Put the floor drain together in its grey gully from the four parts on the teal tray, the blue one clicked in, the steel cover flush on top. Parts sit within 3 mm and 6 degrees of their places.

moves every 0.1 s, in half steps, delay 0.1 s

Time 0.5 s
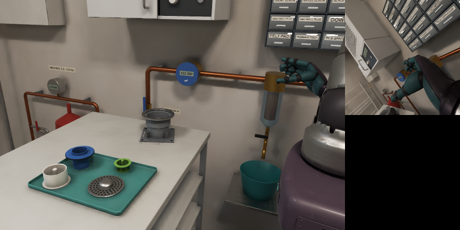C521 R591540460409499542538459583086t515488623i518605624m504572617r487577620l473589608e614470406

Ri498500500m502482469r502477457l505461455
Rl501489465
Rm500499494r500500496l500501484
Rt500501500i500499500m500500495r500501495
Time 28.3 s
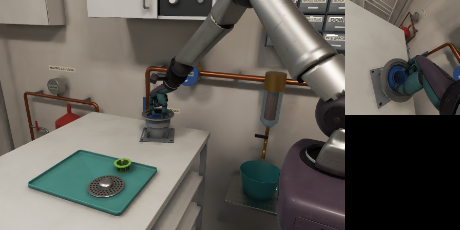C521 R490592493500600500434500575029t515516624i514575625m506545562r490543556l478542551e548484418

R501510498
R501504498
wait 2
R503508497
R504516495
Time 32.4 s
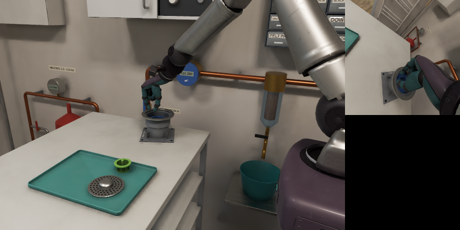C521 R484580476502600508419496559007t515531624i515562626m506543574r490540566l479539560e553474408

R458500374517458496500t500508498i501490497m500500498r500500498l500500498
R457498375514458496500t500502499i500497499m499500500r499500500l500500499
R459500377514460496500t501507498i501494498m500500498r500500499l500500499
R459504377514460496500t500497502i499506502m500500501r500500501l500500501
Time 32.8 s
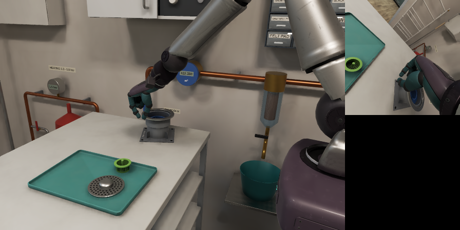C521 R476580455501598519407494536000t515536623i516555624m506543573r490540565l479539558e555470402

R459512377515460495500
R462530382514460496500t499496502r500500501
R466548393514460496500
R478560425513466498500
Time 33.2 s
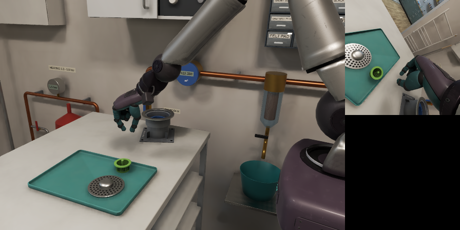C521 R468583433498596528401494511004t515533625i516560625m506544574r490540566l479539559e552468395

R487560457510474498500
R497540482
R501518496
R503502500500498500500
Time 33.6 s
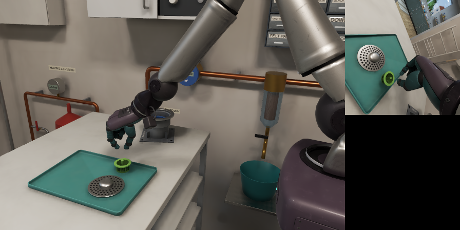C521 R466592426495594532400496497004t515533625i516560626m506544574r490540566l479539559e547472398

hold
hold
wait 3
R503500503
hold
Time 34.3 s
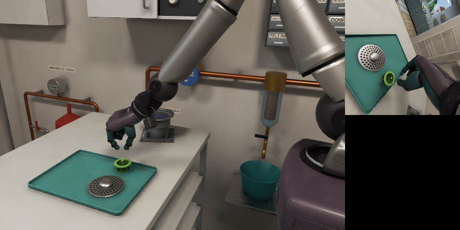C521 R466592426495595532400496496004t515533625i516560626m506544574r490540566l479539559e547473399

hold
hold
R503518500
R501538498
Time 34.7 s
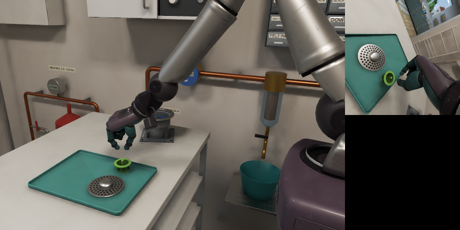C521 R466593426495595532400496496004t515533625i516560626m506544574r490540566l479539559e547473399

R501548498
R501542498e481526528
R503532500e487522524
R504524501e489518519
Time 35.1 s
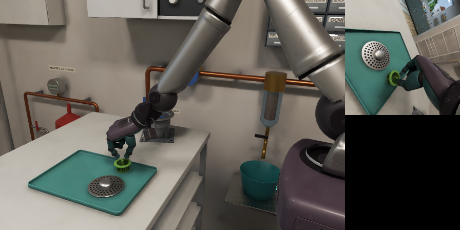C521 R466600426495595532400496496004t515533625i516560626m506544574r490540566l479539559e543477403

R503516500
R503510500
hold
hold
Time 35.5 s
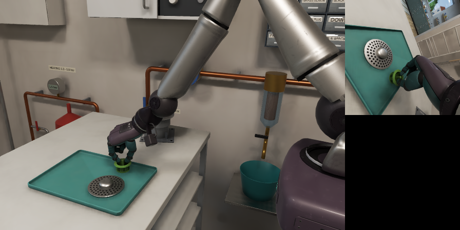C521 R466604426495595532400496496004t515533625i516560626m506544574r490540566l479539559e541479405

R501500498
hold
hold
Rt500506500i500495500
hold
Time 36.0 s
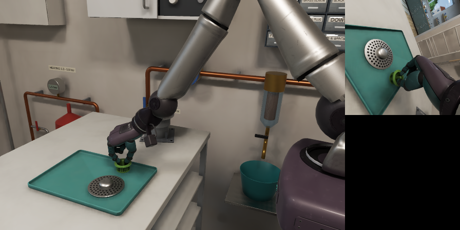C521 R466604426495595532400496496004t515533625i516560626m506544574r490540566l479539559e541479405

Rt500506500i501494500
Rt500503499i500497499
Rt501508497i501492497m500500499r500500499l500500499
Rt501513495i502487495m500500497r500500497l501500497
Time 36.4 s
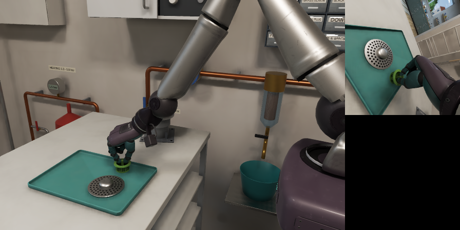C521 R466604426495595532400496496000t515537625i516557626m506544574r490540566l479539559e541479405

R502496501t502516494i503485494
R502486501m500500497r500500497
R502470501m500500497r500500497l501500498
R503446503500504500500t502514495m500500497l501500498
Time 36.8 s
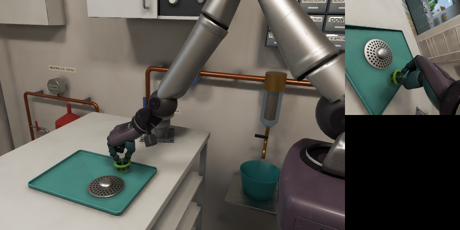C521 R466603426495595532400496496000t515539624i517556626m506544571r490540562l479539556e542478405

R505424504500510500500m500500497r500500497l500500498
R507404514500514500500m500500497r500500497l500500498
R512394526500516500500
R519398551500518500500m500500497r500501498l500501498
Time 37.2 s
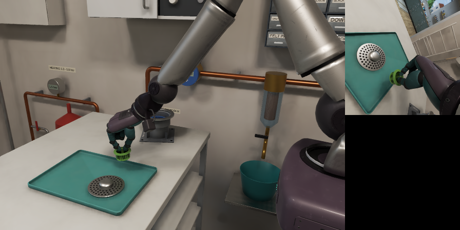C521 R466592427496595532400496501000t515538624i517556626m506544567r490540559l479539554e546472397

R528414572500518500500
R535444594500518500500
R540470606500518500500m500501498r499501499l500501499
R542490613500518500500
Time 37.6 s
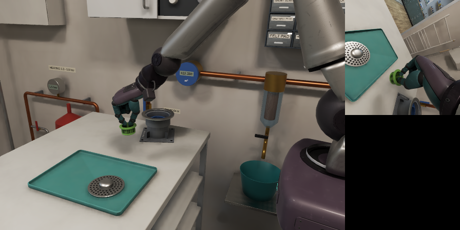C521 R470576438500595533401496511000t515538624i517556626m506544564r490541558l479540552e553466390

R542496613500518500500
R542498613500518500500t503514495r500501499l500501499
R542498613500518500500
R544500615502518501500
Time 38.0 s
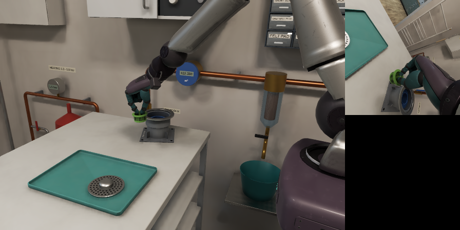C521 R477575458503595532403496522000t515538624i517556626m506545563r490542557l478541551e556467399

R544500615502518501500
R543502612502518501500
R540506609500516500500
R533512590500514500500
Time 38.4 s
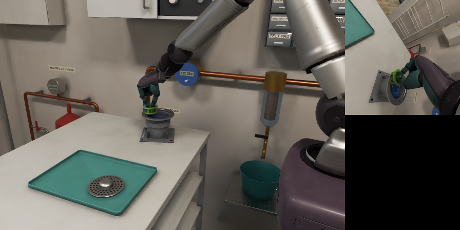C521 R485575481507595532406495535000t516538624i517556626m506545563r490542556l478542551e558473410

R525516566500512500500
R515512534
hold
hold
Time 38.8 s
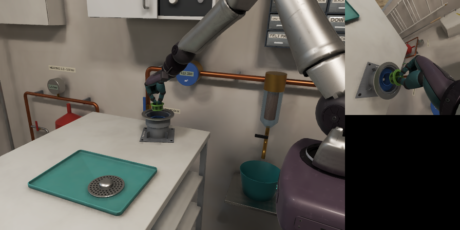C521 R489578492509595531409496540000t516538624i517556626m506545563r490542556l478542551e557476414

R501498498
hold
R501502498502500501500
R503516497505500504500
R504530495506500505500
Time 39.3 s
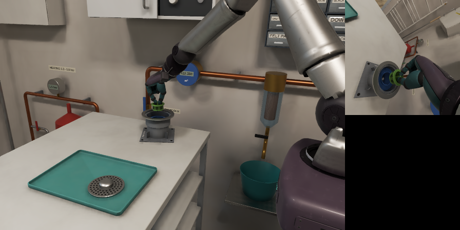C521 R490578493509595531409495540000t516538624i517556626m506545563r490542556l478542551e557476414

R505538497
R503540497502500504500
R501536498
R501532498
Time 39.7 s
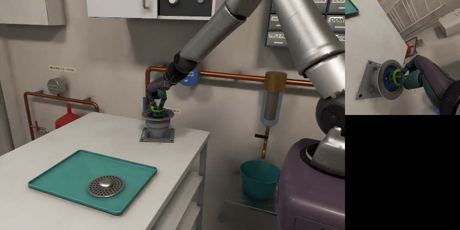C521 R490584492507594534409492540000t516538624i517556626m506545563r490542556l478542551e558478418

R501528498
R501526498
R501522498
R501516498
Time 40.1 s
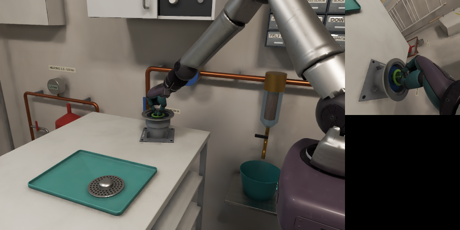C521 R490590492506594533409492540000t516538624i517556626m506545563r490542556l478542551e558481421

R501510498
hold
hold
R501498498t503511496i501489496r500501500
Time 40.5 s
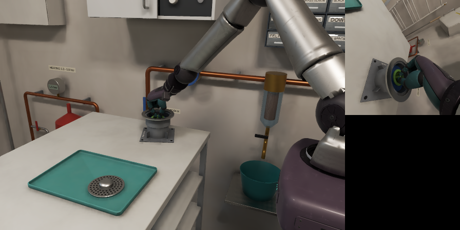C521 R490592492506594534409491540000t516538624i517556626m506545563r490542556l478542551e558482423

Rt501504499i500496499
R501496498t500499500i500501500r500499500
R501494498t500497500i500503500r500499500
R501484498t500495500i500505500
R501472498t500483499i499517499m500499505r500499504l500498504
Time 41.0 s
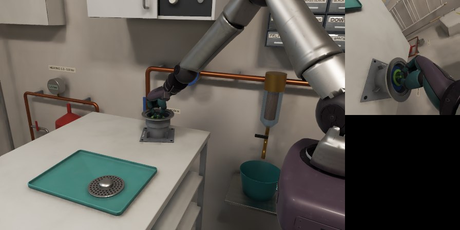C521 R490592492506594533409491540000t516536625i517558626m506545563r490542556l478542551e558482422

R501456498t500484500m500499504l500499503
R501444498i499511500m500499507r500499507l501498506
R501446498i499504500m500500506l501500503
R501456498m500500506r500500504l500500503
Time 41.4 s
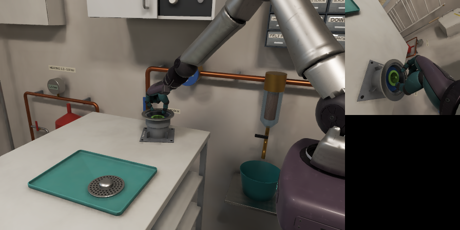C521 R490585492506594534409491540023t515520624i516573625m506544568r490541561l478540555e559479419

R503474500r500500502l500500502
R503486500m500500502r500500502
hold
Rl500500501
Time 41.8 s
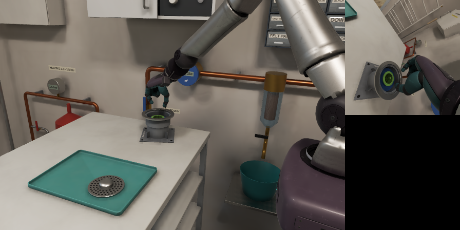C521 R490580492506594534409491540025t515519624i515575625m506544574r490540565l478540558e560476416

hold
hold
Rl501499501
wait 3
Rt500499500i500501500
Rt499493501i499509501
Rt499482501i499520501
Rt500474499i500526499
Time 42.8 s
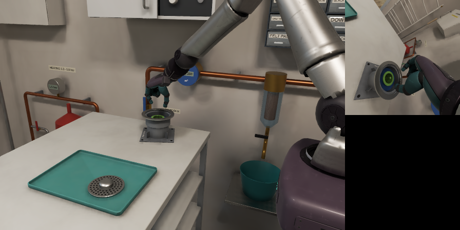C521 R490580492506594533409491540032t515515625i515580626m506544574r490540566l479539560e560476416

Rt500476497i501521497
hold
hold
hold
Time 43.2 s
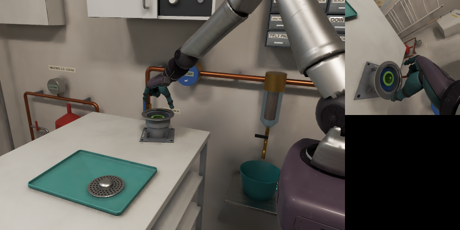C521 R490580492506594533409491540072t515488623i515605624m506544574r490540566l479539560e560476416

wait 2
R493498475500494500500t501508502i500492502
R484498452501488498500t501517500i500482497
R471498417500482497500t500517497i500483496
R463498393500476497500t500513493i500486489
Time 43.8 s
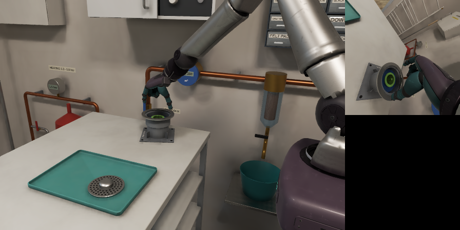C521 R489580489505594534408492538060t515495624i515596625m506544574r490540566l479539560e560475415

R456500380500472497500t500512486i500490486
R457500375500472497500t500508489i500496492
R457500375500472497500t500505491i500497493
R457498375500472497500t500502498i500499500
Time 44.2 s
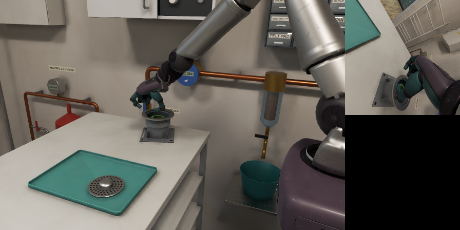C521 R480580466501594535402494521033t515514610i515580610m506544574r490540566l479539560e560471408

R456498377498470496500t500504499i500496499m500500499r500500499l500501499
R456498377498470496500t500501500i500499500m499500500r500499500
R456500377498472496500t500504499i501496498m500500499r500500499l500500499
R459500377498472499500t500506499i501494498m500500497r500500497l500500497
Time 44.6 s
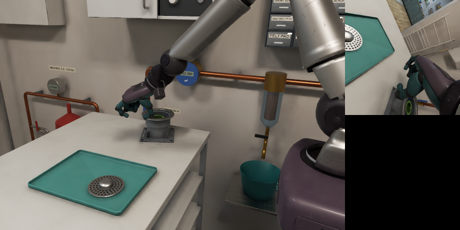C521 R472580444497594534400496503029t516517609i516577609m506544574r490540566l479540559e557468402

R457500375498472499500t500501498i500500499m500500501r500500501l500500501
R457504378500470497500t500497499i499504500
R458520381500470497500r500500502l500500502
R461540389500472497500
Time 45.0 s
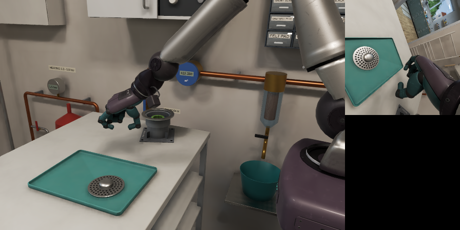C521 R465580425493594533401497487026t516519607i516575607m506543574r490540566l479539559e554468397

R468570409498472496500i500501500
R477590432498472496500
R487592460498476499500
R496576480499482502500
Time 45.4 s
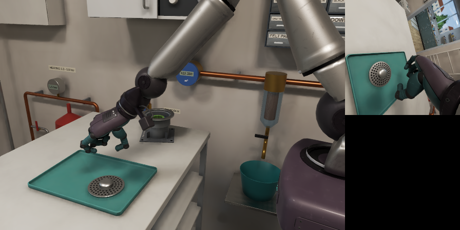C521 R458591407490594532405500470030t516516607i516578608m506544574r490540566l478539559e545473398

R501544493499490502500e486538546
hold
R503502500
hold
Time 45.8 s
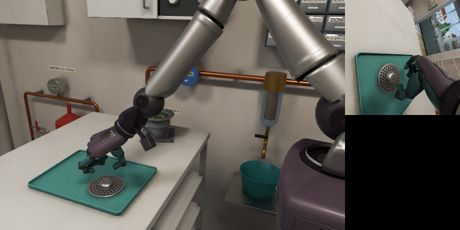C521 R457601405488595530407500462030t516516607i516578608m506544574r490540566l478539559e541480406

hold
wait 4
R503498503
hold
hold
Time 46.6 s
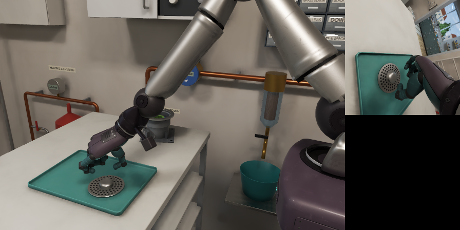C521 R457601405488595530407500462030t516516607i516578608m506544574r490540566l478539559e541480407

hold
R503520500
R503540500
R503550500
R502544501
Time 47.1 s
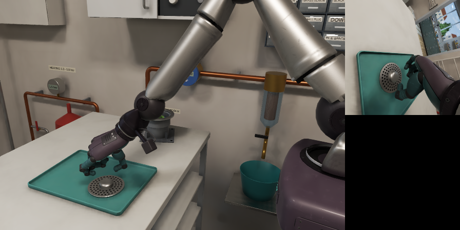C521 R457605405488595530407500462030t516516607i516578608m506544574r490540566l478539559e538484409

R503534500
R503526500
R503518500
hold
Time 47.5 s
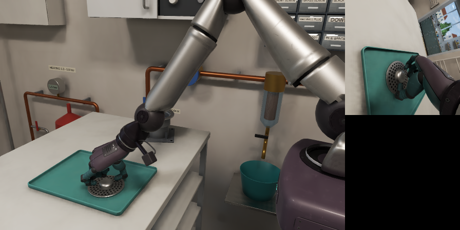C521 R457611405488595530407500462030t516516607i516578608m506544574r490540566l478539559e536487411

R503504500
hold
hold
Rt501506499i500495500
hold
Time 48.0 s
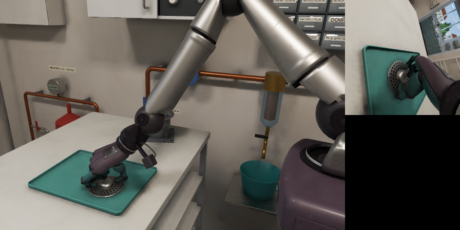C521 R457612405487595530407500462029t516517607i516577607m506544574r490540566l478539559e535488411

hold
R503500500t500498500i501495500
hold
Ri501496500
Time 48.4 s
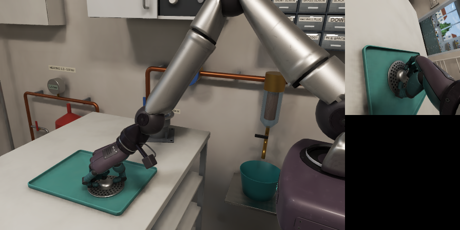C521 R457612405487595530407500462023t516520606i517572607m506544574r490540566l478539559e536488411

Ri500496501
Ri500500501
Rt500506499i500495499m500500498r500500499l501500499
Rt501513497i502490496m500500497r500500497l501500497
Rt501516496i502486494m500500497
R503488500t501512497i502489495m500500497r500500497
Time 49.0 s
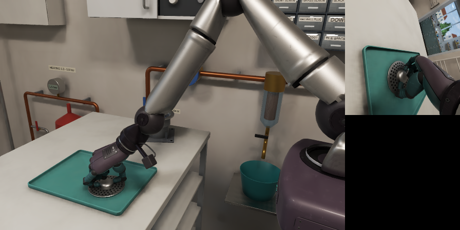C521 R457612405488595530407500462021t516521606i517569607m506544573r490540565l479539558e535488411

R503470500t501513497i502488495m500500497r500500497l500500498
R502442501500506500500t501512497i502489495m500500497l500500498
R502418504500514500500t500506498i501493497m500500497r500500497l500500498
R505398512500520500500t500505498i501494497m500500497r500500497l500501498
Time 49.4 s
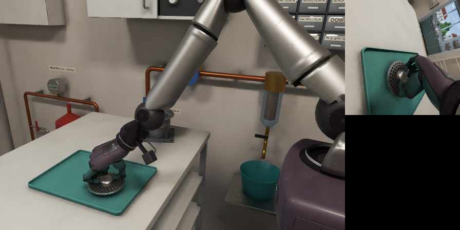C521 R457608405488595530407500463020t516522607i517569607m506544569r490540561l479540555e537485409

R509388526500524500500t500506498i501492497m501500497l500501498
R519392548500524500500t501508497i502490496m501500497r500501498l500501498
R526406570500526500500t501509497i502488495m500500497r500501498l500501498
R535436591500526500500t500511496i502487494m500501498
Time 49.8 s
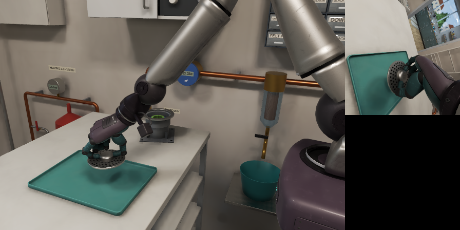C521 R459590409492595531403500476020t517522607i517570607m507544565r490540558l479541553e545472396

R540462606500526500500t500512496i502486494r499501499
R544484615501524498500m500501499
R545494619501524498500t501515495i503483493r499502499
R544498617500524500500
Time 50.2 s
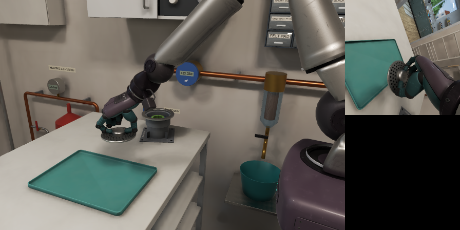C521 R465582427497595532400500491020t517522607i517570607m507545563r490541557l478541551e552468396

R544498617500526500500
R545498616502526501500
R545498616502526501500
R547498617500526500500
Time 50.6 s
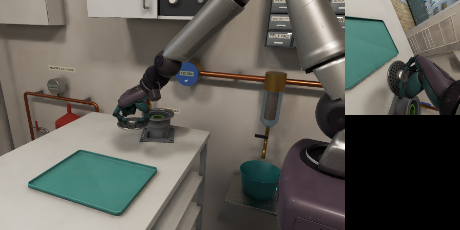C521 R473582448502595532400500507020t517522607i517569608m506545563r490542556l478541551e555470402

R545498619500524500500
R544498617500524500500
R545500616500524500500e491522529
R544500617502526501500e485524529
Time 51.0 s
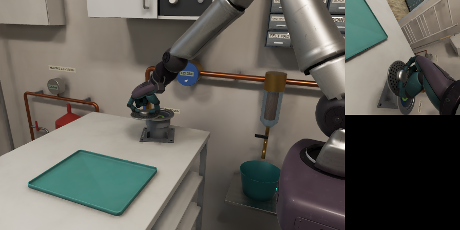C521 R481582469507595531402500522020t517522607i517569608m506545563r490542556l478541551e556473408

R542504610503524500500
R536510592503522500500
R528514569500516500500
R515512537500510500500
